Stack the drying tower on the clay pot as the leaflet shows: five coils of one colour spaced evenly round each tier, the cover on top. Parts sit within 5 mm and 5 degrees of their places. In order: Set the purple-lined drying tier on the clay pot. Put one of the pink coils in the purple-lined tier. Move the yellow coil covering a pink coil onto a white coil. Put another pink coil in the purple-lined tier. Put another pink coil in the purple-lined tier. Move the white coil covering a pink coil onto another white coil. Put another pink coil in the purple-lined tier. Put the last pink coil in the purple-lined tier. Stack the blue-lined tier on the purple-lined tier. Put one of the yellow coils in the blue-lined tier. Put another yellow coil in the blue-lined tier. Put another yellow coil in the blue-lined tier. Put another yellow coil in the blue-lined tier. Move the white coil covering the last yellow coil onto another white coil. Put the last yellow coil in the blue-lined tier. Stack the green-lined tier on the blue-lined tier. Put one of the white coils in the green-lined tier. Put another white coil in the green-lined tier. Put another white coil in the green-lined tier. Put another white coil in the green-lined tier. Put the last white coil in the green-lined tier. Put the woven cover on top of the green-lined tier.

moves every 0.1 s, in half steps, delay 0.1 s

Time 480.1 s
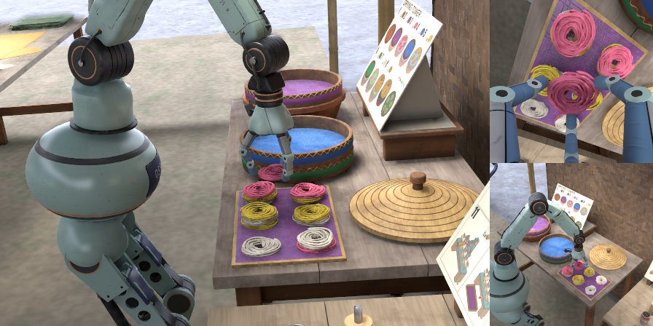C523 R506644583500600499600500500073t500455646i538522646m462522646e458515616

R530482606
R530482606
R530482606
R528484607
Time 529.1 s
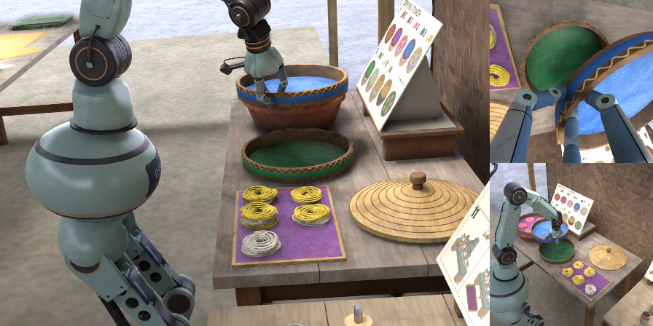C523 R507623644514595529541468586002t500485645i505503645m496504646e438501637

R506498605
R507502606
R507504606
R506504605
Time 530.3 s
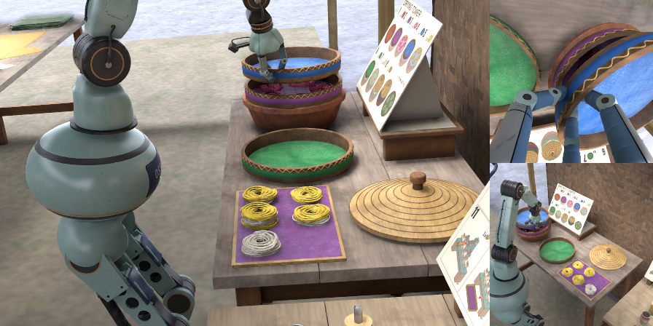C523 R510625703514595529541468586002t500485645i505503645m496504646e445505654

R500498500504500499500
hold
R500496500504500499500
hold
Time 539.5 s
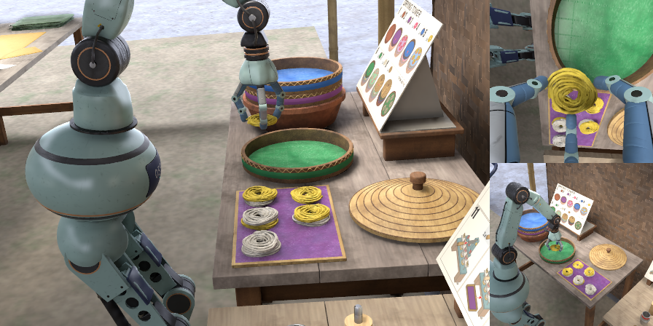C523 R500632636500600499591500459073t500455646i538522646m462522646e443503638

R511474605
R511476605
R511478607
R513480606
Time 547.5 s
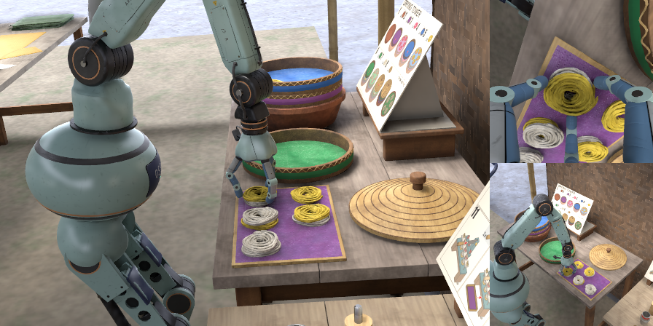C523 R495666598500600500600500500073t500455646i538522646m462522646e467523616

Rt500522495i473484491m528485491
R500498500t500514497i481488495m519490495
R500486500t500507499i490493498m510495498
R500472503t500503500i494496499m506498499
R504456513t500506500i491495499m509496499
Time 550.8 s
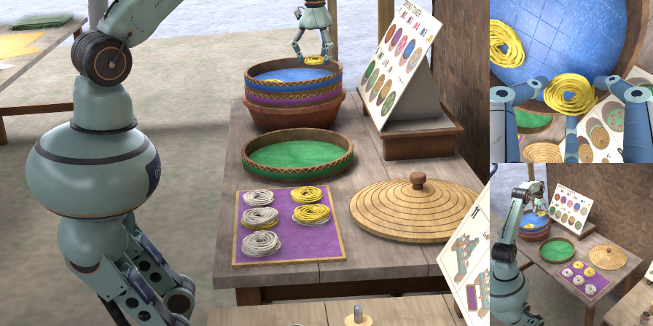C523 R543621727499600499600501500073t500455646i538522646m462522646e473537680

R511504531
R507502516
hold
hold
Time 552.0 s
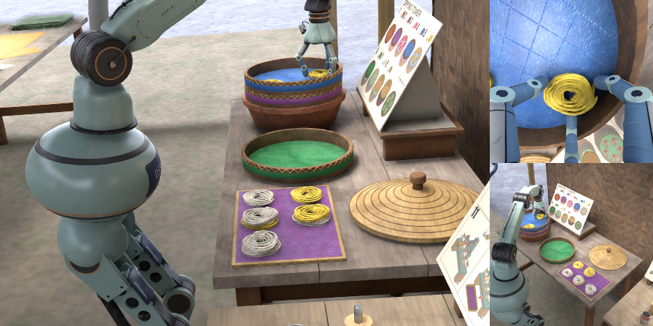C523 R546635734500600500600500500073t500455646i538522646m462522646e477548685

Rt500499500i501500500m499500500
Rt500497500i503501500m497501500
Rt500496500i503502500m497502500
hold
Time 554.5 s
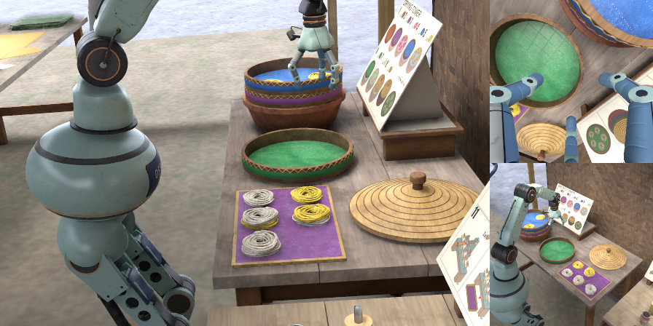C523 R538626673500600500598499520088t500448647i545526647m455526646e465518653

R484528397500492500500
R484528397497492500500
R484530400497492500500
R484530400500492500500
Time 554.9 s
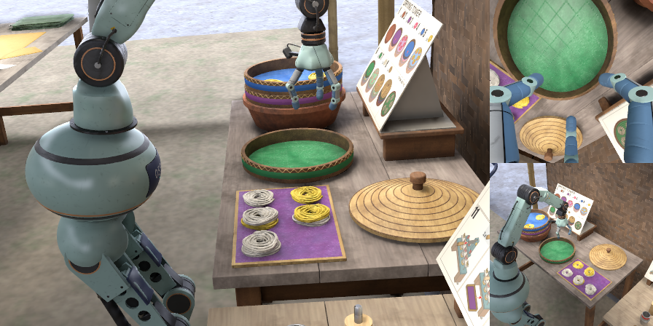C523 R535632649500600500596500527088t500448647i545526647m455526646e465516644

R484532397500492500500
R484532397497494500500
R484532397497494500500
R486532398500494500500
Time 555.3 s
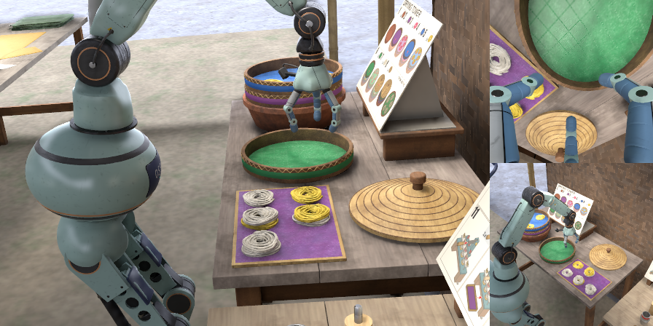C523 R531639627500600501595500532088t500448647i545526647m455526646e466518635

R484532397500494500500
R484532397497494500500
R484534397497494500500
R484534397499494499500
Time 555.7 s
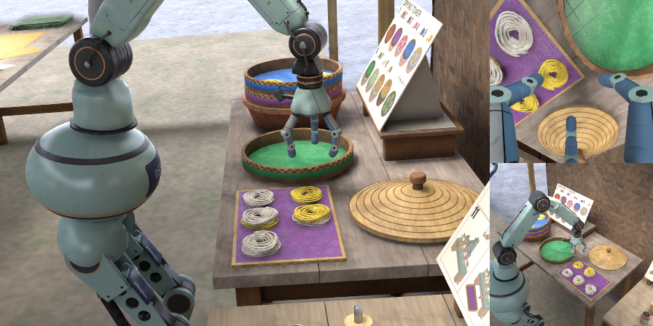C523 R528646605500600501593500537088t500448647i545526647m455526646e469522624

R486532401
R486530404499498501500
R487526417499498501500
R489524429
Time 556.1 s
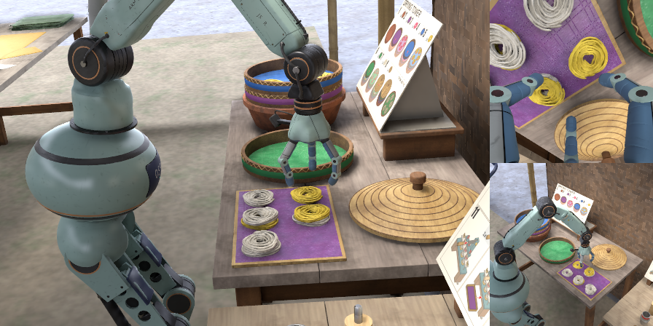C523 R525653583500600501592500540088t500448647i545526647m455526646e471528612

R493518448
R494512466
R497504483
hold
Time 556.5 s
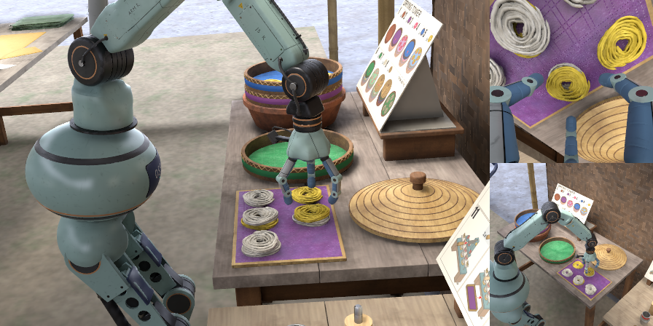C523 R523657571500600501592500540088t500448647i545526647m455526646e472533605

hold
hold
hold
R500518500
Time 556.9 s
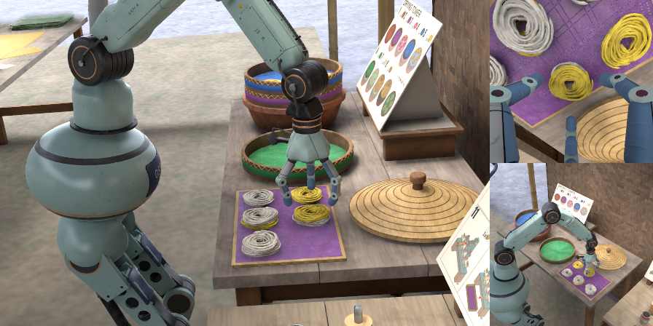C523 R523657570500600500592500540088t500448647i545526647m455526646e472533605

R499534499
R500538500
R501534499t500504500i497498500m504498500
R500522500t500510499i488493499m512493499
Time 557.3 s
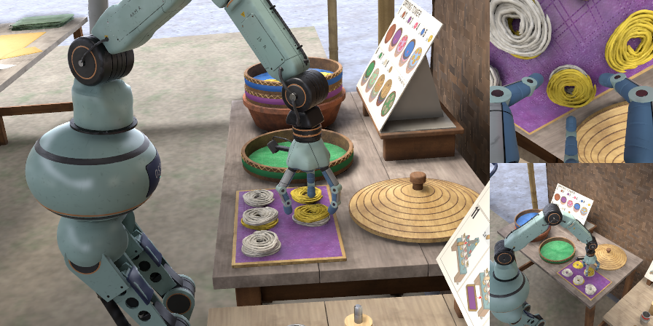C523 R523663570500600500592500540088t500448647i545526647m455526646e474536603

R500514500t500504500i497498500m503499500
Rt500511499i486492498m514492498
Rt500499500i501501500m498501500
Rt500505499i493496499m507496499
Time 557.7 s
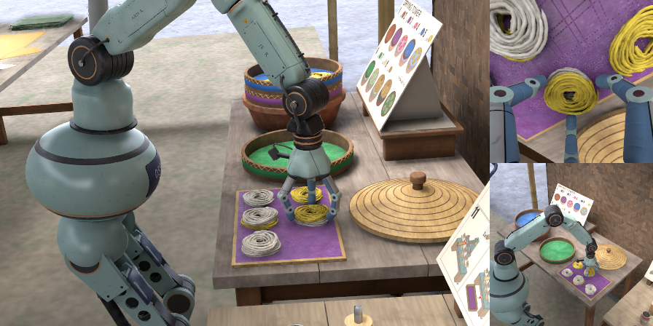C523 R523666570500600500592500540076t500453646i540523646m461522646e475538603

Rt500519496i477487494m523487494
Rt500532491i462478484m538479484
Rt500534490i460477482m540477482
Rt500529492i465479486m535480486
Rt500522494i471483490m529483490
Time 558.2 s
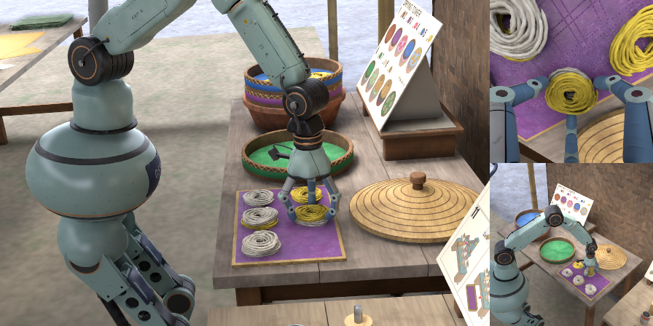C523 R523666570500600500592500540071t500456646i538522646m463522646e475538603

R500498500t500516497i478488494m522487494
R500486500t500512498i483491496m517489496
R500470503t500509498i486493497m514491497
R497456517t500508499i488494498m512493498
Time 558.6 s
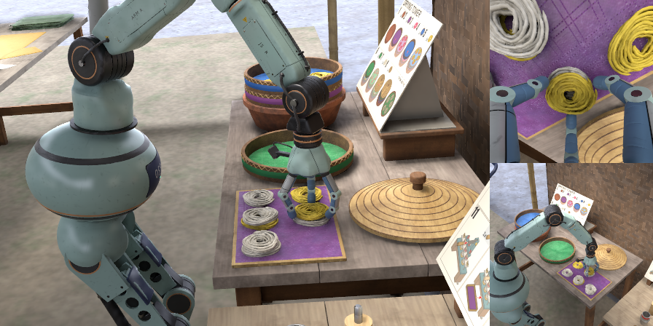C523 R523664570500600500592500540072t500456646i538521646m462522646e475538603

R496450535i489495498
R494448562t500511498i486493497m515492497
R493450583t500513498i484492496m517491496
R493454595t500514498i483491496m518490496
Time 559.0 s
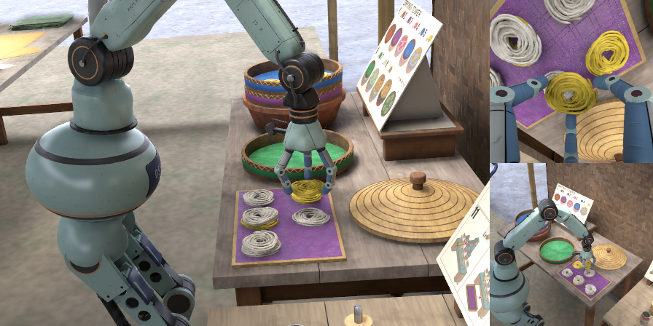C523 R522653580500600500592500540073t500455646i538522646m462521646e470529610

R492458602
R490460603t500513498i485490496m516491496
R492462602t500511498i486490497m514492497
R492464602t500510498i487491497m513493497
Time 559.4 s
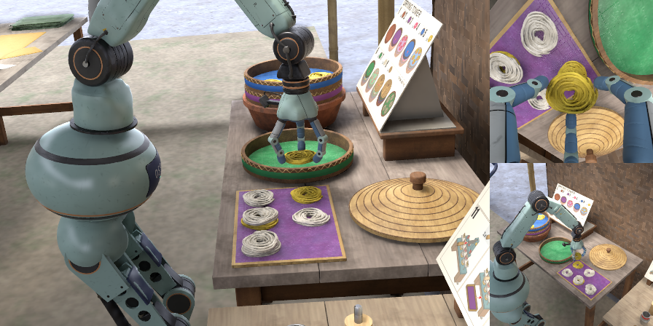C523 R520644602500600499592500540072t500455646i538522646m463521646e464518622

R492468602i488492497
R492468602i488492498m512494498
R492468605i488491497m513493497
R492470605
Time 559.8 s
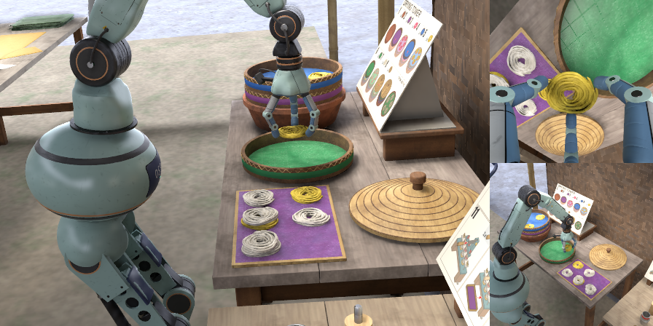C523 R518636625500600499592500540072t500455646i538522646m463521646e458512633

R493472603
R493472606t500512498i486491497
R492472605
R493474606i485490497m514492497
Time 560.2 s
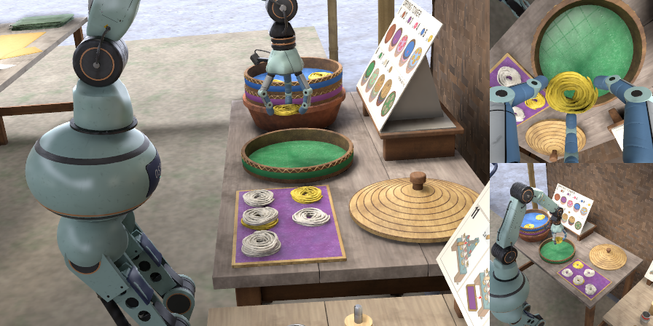C523 R516630647500600499592500540072t500455646i538522646m463521646e453508642

R493476609
R494478607
R493480606
R492484607
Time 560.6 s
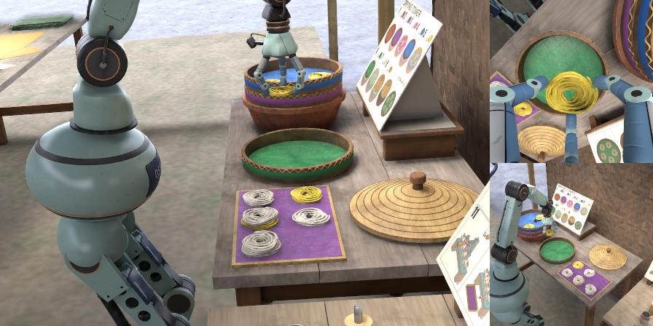C523 R514625671500600499592500540072t500455646i538522646m463521646e450507649

R493484609i486491497m513492497
R494486607
R493490609
R492494607
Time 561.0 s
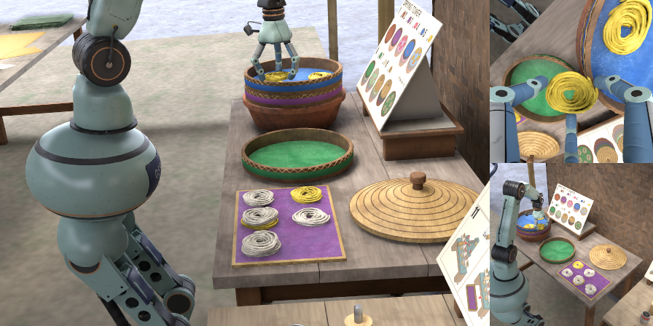C523 R512621695500600499592500540072t500455646i538522646m463521646e450508658

R492496610
R493498612
R493502609
R493504609
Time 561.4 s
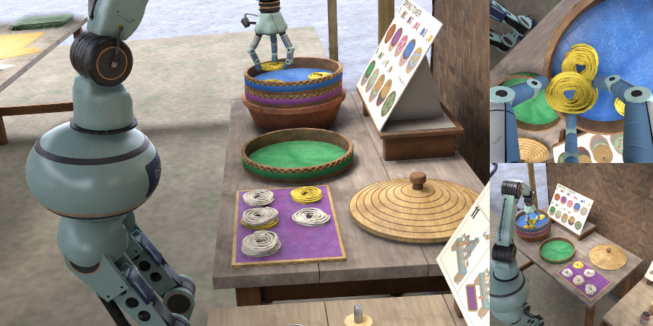C523 R510621719500600499592500540072t500455646i538522646m463521646e452513668

R493506603
R493508592i487490497m512492497
R496510575
R497508557
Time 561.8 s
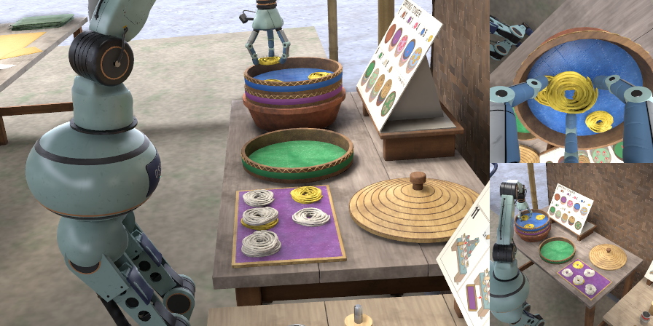C523 R508622740500600499592500540072t500455646i538522646m463521646e455520681

R499504535
R500502517
hold
R500500500
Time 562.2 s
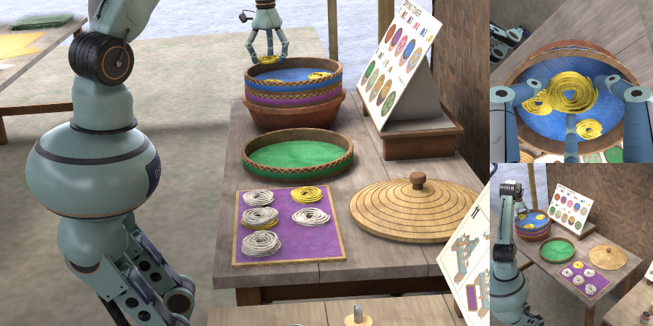C523 R508623747500600500592500540072t500455646i538522646m463521646e456524686

hold
R500504500
R500522500
R501542501
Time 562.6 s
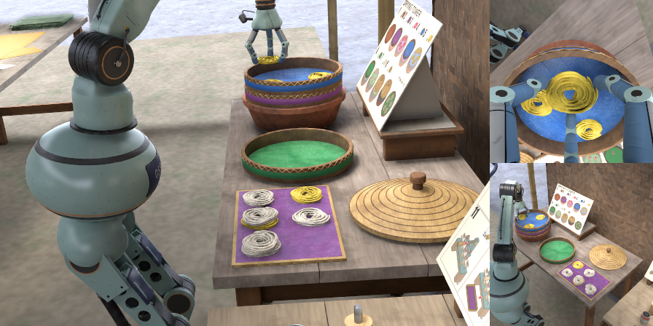C523 R508624747500600500592500540072t500455646i538522646m463521646e456524686

R503550500
R501548499
R500532500
R500518500t500509499i490492498m509494498
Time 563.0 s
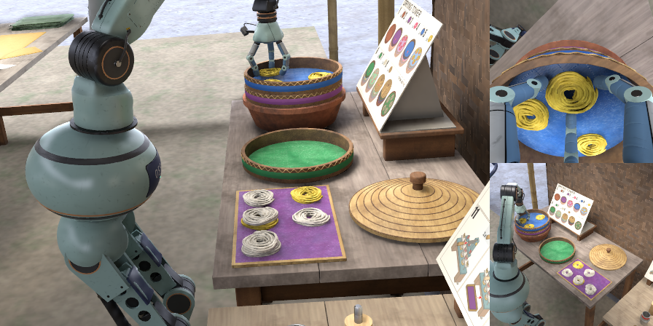C523 R508634747500600500592500540072t500455646i538522646m463521646e459528688

R500508500t500503500i497497500m503498500
Rt500499500i501501500m499501500
Rt500497500i503502500m497502500
Rt500496500i503502500m496502500
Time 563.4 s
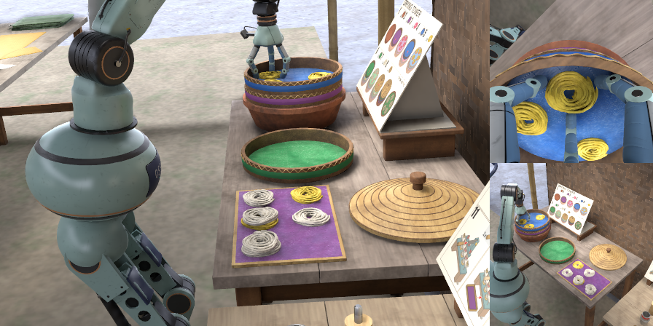C523 R508636747500600500592500540076t500453647i540523647m462522646e459529689

hold
Rt500499500i502501500
Rt500501500
R500498500m498501500
R500486500
R500470500m499501500
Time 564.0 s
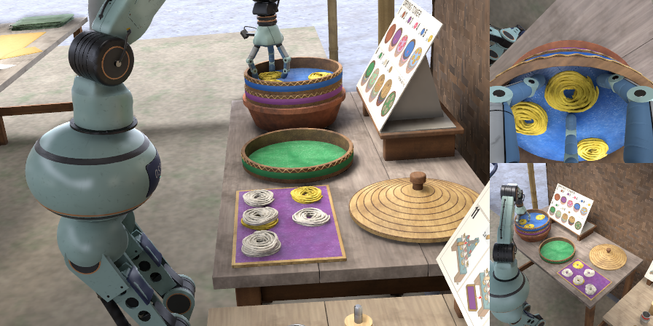C523 R508636747500600500592500540082t500450647i543524647m458523646e459529689

R499454499500498500500
R500444494500496500500t500497500i503502500m497502500
R501450476500492500500
R501464453500486500500
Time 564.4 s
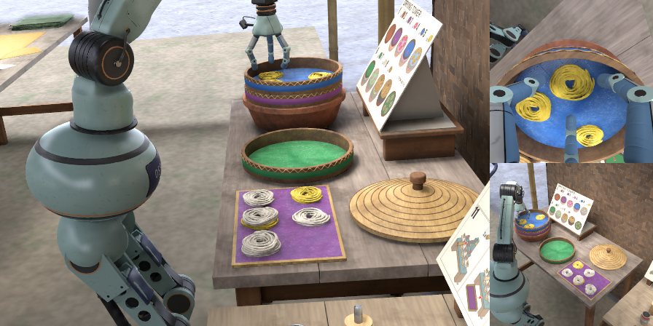C523 R508626747500600500591500542084t500450647i543525647m457525646e457525686

R506472426500482500500m499501500
R507480408499480501500
R507488397499480501500
R506494393497480500500
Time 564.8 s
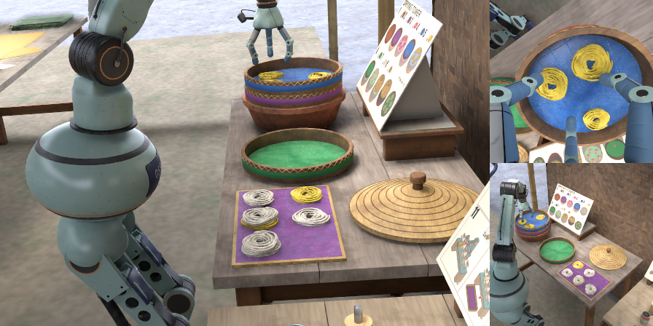C523 R509620732500600501585499553089t500448647i545526646m455526646e454517676

R504500394497480500500
R506504395500482500500
R508508393500482500500
R508510395497480500500
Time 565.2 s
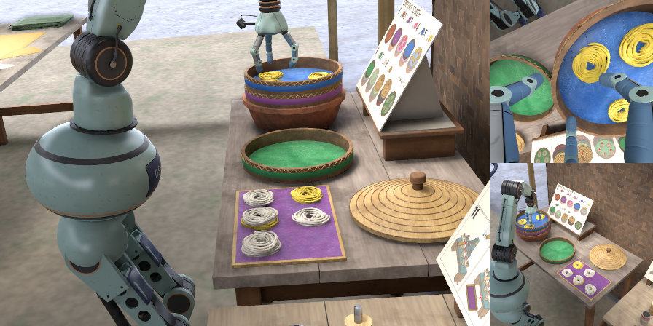C523 R511620708500600501576499565089t500448647i545526646m455526646e451510664

R508514393497480500500
R507518394499482501500
R507522397499482501500
R508524395499482499500
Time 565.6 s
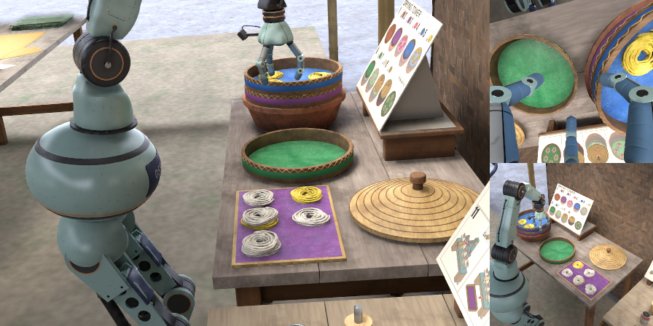C523 R513622685500600501566499575089t500448647i545526646m455526646e449507655

R508526395499482499500
R510528397497484500500
R510532397497484500500
R510534400499484499500
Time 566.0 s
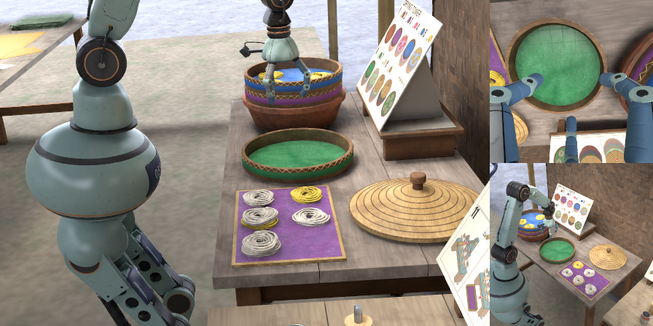C523 R515628662500600501555499583089t500448647i545526646m455526646e451507647

R508536401497484500500
R510538400497484500500
R511540401499486499500
R511542404499488499500
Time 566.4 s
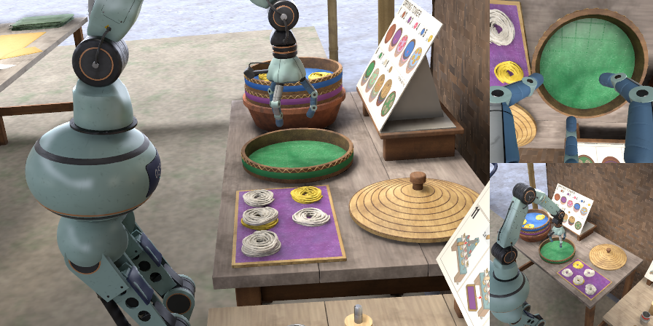C523 R517636640500600500544500590089t500448647i546526646m455526646e456510640

R511546404497488500500
R513548405499488501500
R513552408500488500500
R513552414499492499500
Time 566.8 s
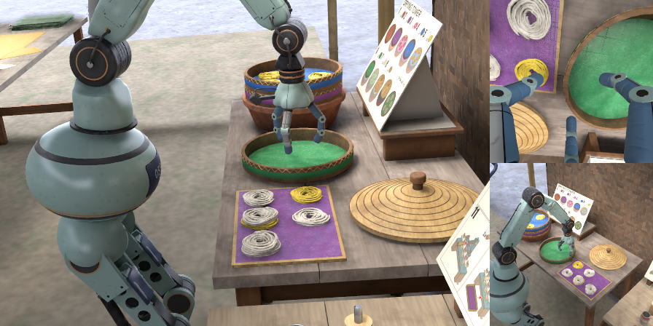C523 R519646618499600501536500593089t500448647i546526646m455526646e464517630

R510548425499496499500
R510542439
R508532458
R506524472
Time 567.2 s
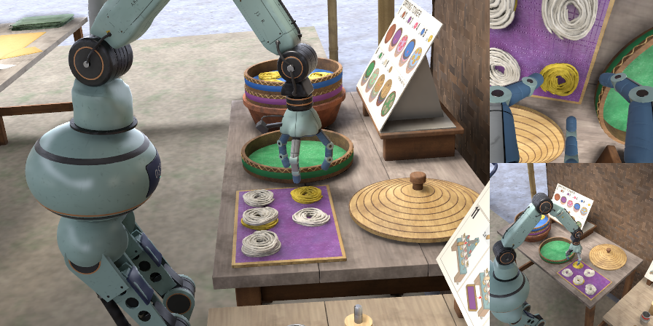C523 R522657602500600501531499595089t500448647i546526646m455526646e471525621

R503512486
hold
hold
hold
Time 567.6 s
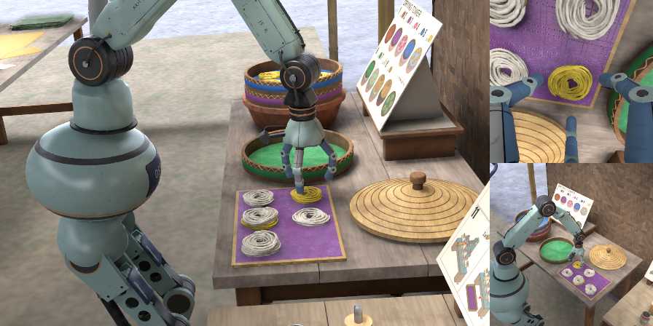C523 R523660598500600501532499595089t500448647i546526646m455526646e473528618

hold
R501516501
R503532500
R503538500
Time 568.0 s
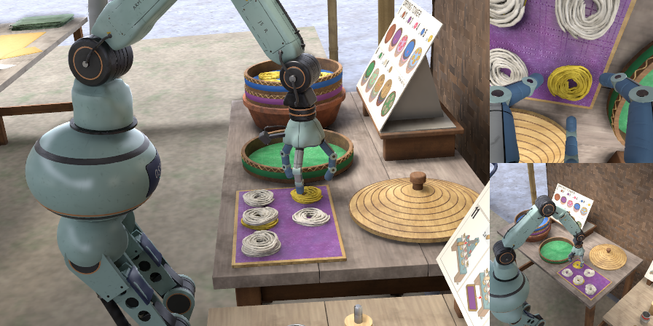C523 R523661598500600500532500595089t500448647i546526646m455526646e474529618

R501534499t500504500i496498500m504498500
R500524500t500510499i488493499m512493499
R500514500499500499500t500504500i497498500m503498500
Rt500512499i485492498m515492498
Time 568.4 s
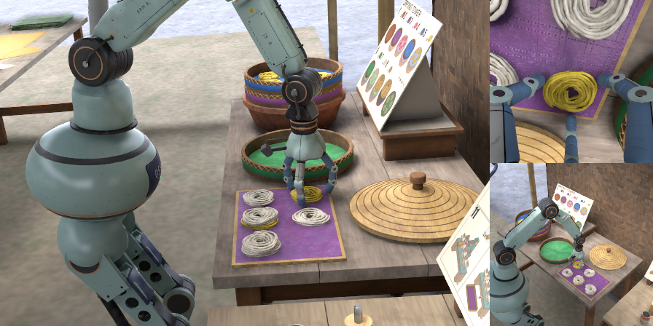C523 R523668598500600500532500595080t500452646i542524646m459524646e477533617

Rt500499501i501501501m499501501
Rt500512498i483491497m516491497
Rt500523494i470483491m529483491
Rt500529491i463479486m536479486
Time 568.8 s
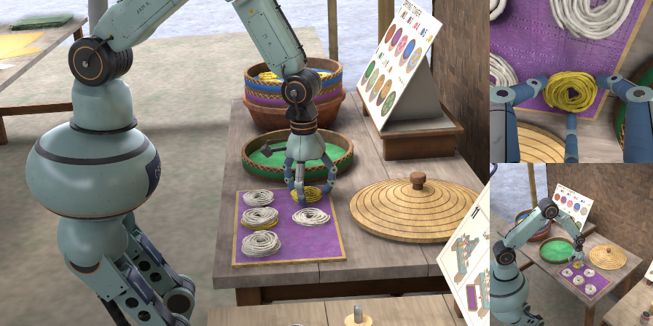C523 R523668598500600500532500595075t500455646i540523646m461523646e477533617

Rt500525493i467481488m532481488
Rt500518496i475486493m524486493
Rt500511498i484491497m515491497
R500496500t500508499i488493498m511493498
R500482500t500508499i489494498m510493498
R501460507499502501500i488493498m511493498
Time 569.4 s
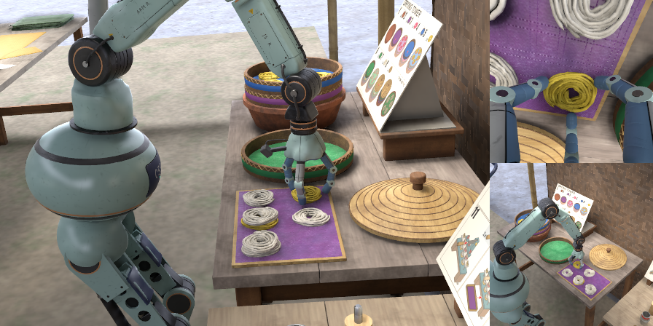C523 R523668598500600500532500595073t500456646i539522646m462522646e477533617

R500436520500506500500t500511498i485492497m514491497
R501426541500508500500t500513498i484491497m516490497
R506426565500510500500i483490496m517490496
R507432583500512500500
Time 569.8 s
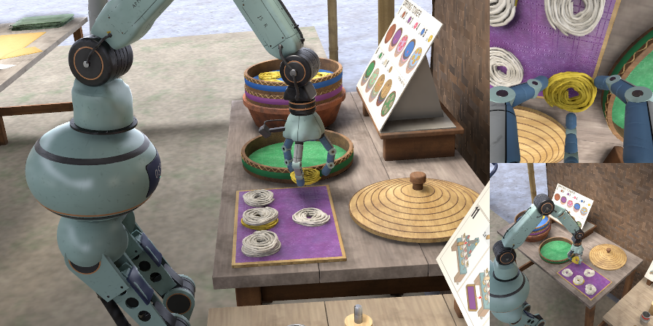C523 R523656603501600500535500594073t500455646i539522646m461522646e471525622

R507438592501512501500i484491497
R508444596501512501500m516491497
R507450598501512501500
R507456600501512501500
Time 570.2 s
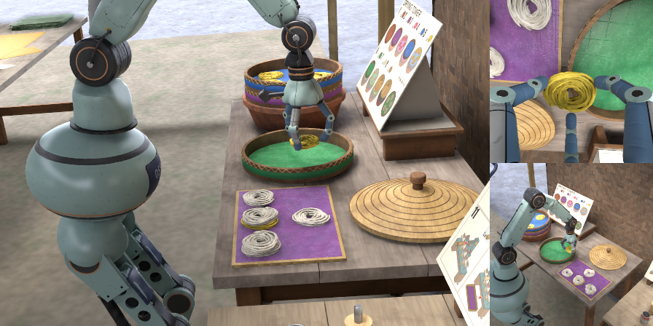C523 R525642622501600499544500590073t500455646i539522646m462522646e464516633

R507458603501512501500t500511498i485491497m515491497
R508462602500512500500
R510462603501512499500
R508464607503512500500
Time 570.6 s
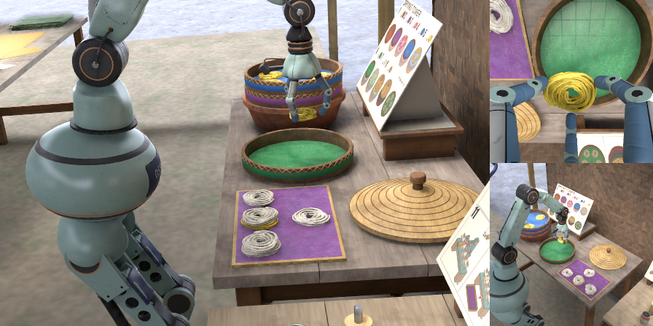C523 R526632644500600499552501586073t500455646i539522646m462522646e460513642

R508468607501512501500
R508472605501512501500
R508476607503510500500
R510480606501508499500
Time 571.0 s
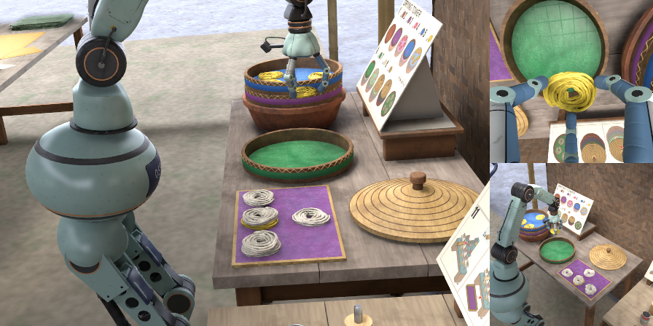C523 R528625668500600499560501580073t500455646i539522646m462522646e458512650

R508486607500508500500
R507490609501508501500
R510496609503508500500
R508500602501506499500
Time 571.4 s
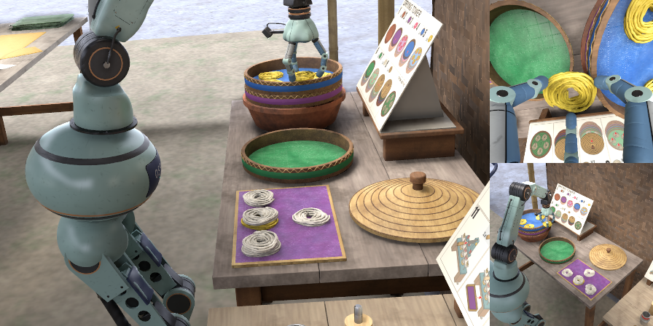C523 R529622692500600499565501576073t500455646i539522646m462522646e461516660

R507506589501504499500
R506508568
R503508545
R503504525
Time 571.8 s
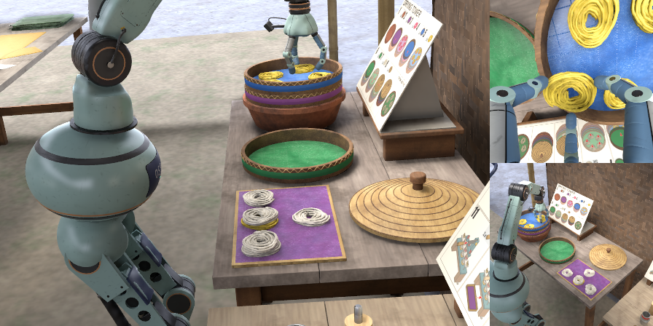C523 R531622711500600499567500574073t500455646i539522646m462522646e464522669

hold
R500500503
hold
hold
R500524500
